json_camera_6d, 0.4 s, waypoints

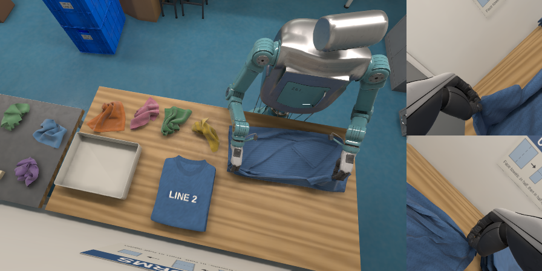R 165 166 1143, -4 58 81, -19 79 -58, 0, tips 14 47 121, 21 55 124, 4 56 124. L 637 192 1057, -6 67 74, 19 -72 66, 0, tips 17 -43 123, 21 -56 125, 6 -53 124. Base. Camera 1982, -1 -37 -93
{"right": {"position": [0.165, 0.166, 1.143], "rotation": [0.981, 0.179, -0.076, -0.190, 0.793, -0.578], "gripper": 0.000, "thumb": [0.014, 0.047, 0.121], "index": [0.021, 0.055, 0.124], "middle": [0.004, 0.056, 0.124]}, "left": {"position": [0.637, 0.192, 1.057], "rotation": [-0.981, -0.177, 0.082, 0.186, -0.725, 0.663], "gripper": 0.000, "thumb": [0.017, -0.043, 0.123], "index": [0.021, -0.056, 0.125], "middle": [0.006, -0.053, 0.124]}, "base": [0.000, 0.000, 0.000]}

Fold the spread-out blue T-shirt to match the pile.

{"right": {"position": [0.167, 0.150, 1.154], "rotation": [0.981, 0.178, -0.076, -0.187, 0.771, -0.609], "gripper": 0.000, "thumb": [0.020, 0.076, 0.103], "index": [0.019, 0.031, 0.112], "middle": [0.005, 0.043, 0.118]}, "left": {"position": [0.645, 0.158, 1.091], "rotation": [-0.981, -0.176, 0.081, 0.182, -0.686, 0.705], "gripper": 0.000, "thumb": [0.021, -0.078, 0.102], "index": [0.019, -0.029, 0.111], "middle": [0.005, -0.041, 0.118]}, "base": [0.000, 0.000, 0.000]}
